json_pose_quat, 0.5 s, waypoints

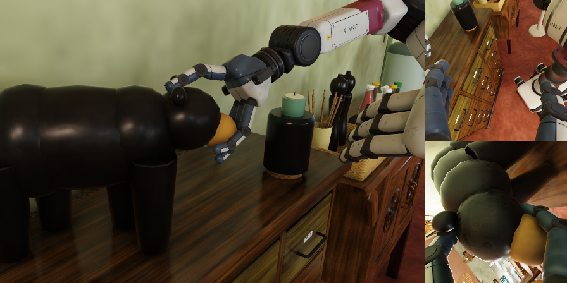R 623 -267 220, 79 41 -46, -55 14 -82, 124, tips 0 -64 146, 23 43 147, 0 78 144, -23 56 146. L 417 19 260, -27 -73 -63, -83 51 -23, 126, tips 0 76 145, 23 -74 147, 0 -74 147, -23 -74 147. Camera 693 370 420, -14 -93 -35, -99 13 4
{"right": {"position": [0.623, -0.267, 0.220], "rotation": [0.488, -0.631, 0.575, -0.180], "gripper": 0.124, "thumb": [0.000, -0.064, 0.146], "index": [0.023, 0.043, 0.147], "middle": [0.000, 0.078, 0.144], "ring": [-0.023, 0.056, 0.146]}, "left": {"position": [0.417, 0.019, 0.260], "rotation": [0.311, 0.397, -0.811, 0.295], "gripper": 0.126, "thumb": [0.000, 0.076, 0.145], "index": [0.023, -0.074, 0.147], "middle": [0.000, -0.074, 0.147], "ring": [-0.023, -0.074, 0.147]}}

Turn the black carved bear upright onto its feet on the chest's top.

{"right": {"position": [0.624, -0.267, 0.219], "rotation": [0.489, -0.632, 0.574, -0.179], "gripper": 0.126, "thumb": [0.000, -0.067, 0.146], "index": [0.023, 0.044, 0.147], "middle": [0.000, 0.080, 0.142], "ring": [-0.023, 0.059, 0.147]}, "left": {"position": [0.418, 0.020, 0.260]}}
